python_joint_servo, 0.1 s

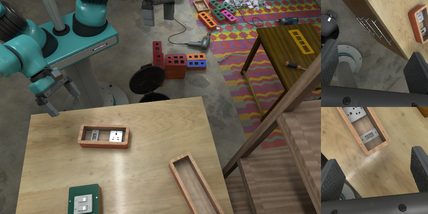R joints -4 17 116 130 -12 8, 573 -171 1050, 63 15 -76, 48 -84 23, 94. L joints -16 5 115 -18 39 -141, 536 230 1169, 41 -23 -88, 20 -92 33, 94. Camera 1078 -166 1707, -41 31 -86, 58 81 2
right.servo_j([-0.062, 0.303, 2.026, 2.265, -0.206, 0.145])
right.gripper.move(0.094)
left.servo_j([-0.272, 0.095, 2.008, -0.320, 0.675, -2.460])
left.gripper.move(0.094)

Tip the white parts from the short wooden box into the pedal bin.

right.servo_j([-0.046, 0.345, 2.031, 2.139, -0.084, 0.256])
